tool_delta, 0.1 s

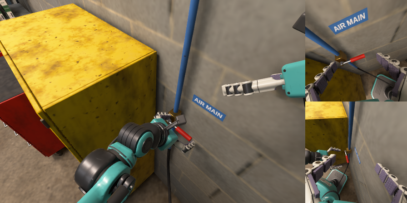R 218 250 271, -19 74 65, 96 0 28, 116. L 101 513 316, 55 66 51, 59 13 -80, 116. Camera 1854, 0 75 66, 100 0 0

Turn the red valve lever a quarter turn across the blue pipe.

R500501501 L501499501500500500500
